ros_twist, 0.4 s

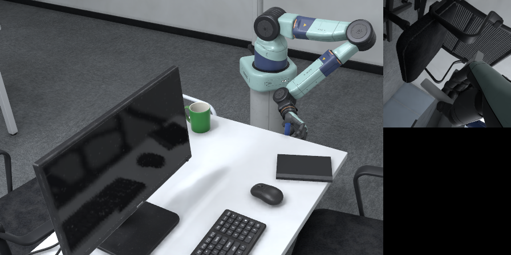R 493 -91 684, 68 -70 -23, 69 71 -12, 10, tips 17 35 124, 20 62 126, 4 59 124, -12 56 121, -28 56 109. Camera 1983 -707 1809, -83 14 -54, 21 98 -6

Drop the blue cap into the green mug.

twist: {linear: {x: -0.036, y: 0.011, z: 0.102}, angular: {x: 0.19, y: -0.03, z: -0.09}}
gripper: {position: 0.000}
thumb: {thumb_x: -0.012, thumb_y: -0.042, thumb_z: 0.038}
index: {index_x: 0.001, index_y: 0.027, index_z: 0.018}
middle: {middle_x: -0.001, middle_y: 0.010, middle_z: 0.006}
ring: {ring_x: 0.001, ring_y: 0.003, ring_z: 0.001}
little: {little_x: 0.000, little_y: 0.000, little_z: 0.000}
